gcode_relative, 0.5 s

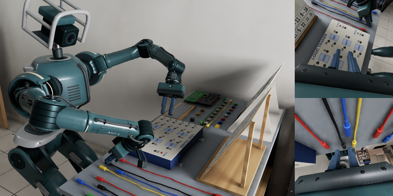R 363 -222 32, -67 17 -73, -24 -97 0, 22. L 515 14 142, -4 -64 -77, -100 7 -1, 22. Base. Camera 742 -1000 600, -27 89 -36, 96 30 0

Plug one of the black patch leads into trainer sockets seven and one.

T1 G91 G1 X-5.7 Y1.2 Z-21.5 A0.7 B2.9 C0.0 S22.4
